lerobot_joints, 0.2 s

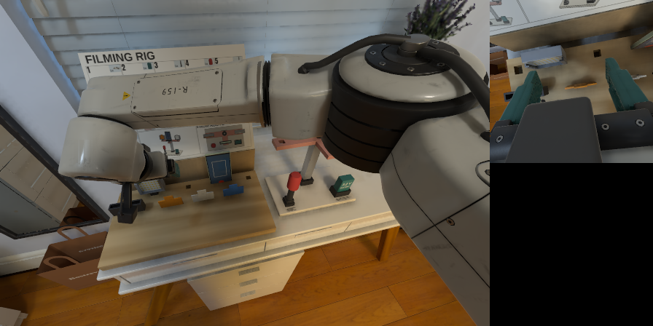R joints -7 97 -101 80 -116 71 -102, 825 440 905, 56 16 -81, 28 -96 0, 84. Torso joints 328. Base. Head 4 44. Camera 524 201 1253, 71 5 -70, 7 -100 0
{"j1.pos": -7.4, "j2.pos": 97.3, "j3.pos": -100.5, "j4.pos": 79.5, "j5.pos": -116.1, "j6.pos": 70.9, "j7.pos": -102.1, "grip.pos": 89, "t1.pos": 328.5, "forward.pos": 0.0, "left.pos": 0.0, "turn_left.pos": 0.0, "pan.pos": 3.8, "tilt.pos": 44.2}

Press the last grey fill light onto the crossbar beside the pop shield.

{"j1.pos": -13.3, "j2.pos": 95.2, "j3.pos": -101.0, "j4.pos": 71.9, "j5.pos": -116.8, "j6.pos": 69.9, "j7.pos": -103.4, "grip.pos": 89, "t1.pos": 328.5, "forward.pos": 0.0, "left.pos": 0.0, "turn_left.pos": 0.0, "pan.pos": 3.9, "tilt.pos": 44.3}
